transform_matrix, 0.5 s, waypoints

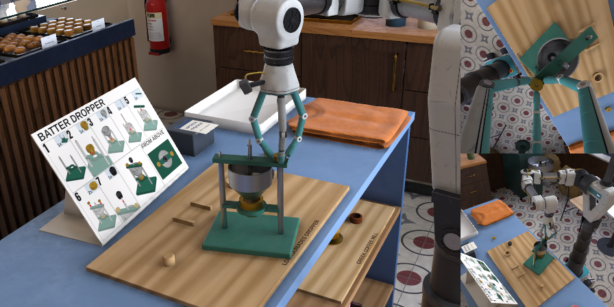R 400 -6 227, 0 0 -100, 65 -76 0, 29, tips 0 -20 198, 18 11 199, -19 10 198. Base. Camera -232 905 765, 58 -69 -43, -78 -63 -5
matrix: 0.756 0.655 0.001 0.400 0.655 -0.756 0.002 -0.006 0.002 -0.001 -1.000 0.227; gripper: 0.029; thumb: 0.000 -0.020 0.198; index: 0.018 0.011 0.199; middle: -0.019 0.010 0.198
base: 0.000 0.000 0.000

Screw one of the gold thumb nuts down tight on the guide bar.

matrix: -0.262 0.965 0.001 0.400 0.965 0.262 0.002 -0.006 0.001 0.001 -1.000 0.226; gripper: 0.028; thumb: 0.000 -0.019 0.197; index: 0.017 0.011 0.198
